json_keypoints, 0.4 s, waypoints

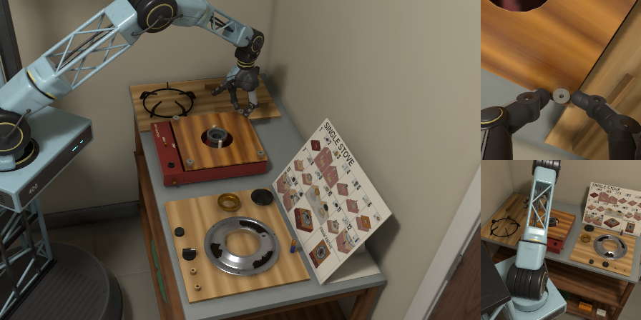R 497 680 105, 1 -1 -100, -89 46 -1, 28, tips 0 -27 176, 30 122 160, 0 24 178, -30 125 157. Base. Camera 999 -851 1247, -23 72 -65, 93 37 8
{"arm": {"points": [496.4, 681.1, 224.6, 518.3, 669.3, 104.8, 475.8, 691.6, 104.4], "thumb": [0.0, -27.2, 176.2], "index": [30.3, 121.6, 159.7], "middle": [0.0, 24.1, 178.2], "ring": [-30.3, 124.5, 157.2]}, "base": [0.0, 0.0, 0.000]}

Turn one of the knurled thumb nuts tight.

{"arm": {"points": [496.7, 680.5, 223.5, 517.2, 683.5, 103.6, 477.0, 677.0, 103.5], "thumb": [0.0, -22.2, 176.2], "index": [30.3, 125.3, 156.2], "middle": [0.0, 20.1, 178.2], "ring": [-30.3, 123.8, 157.1]}}
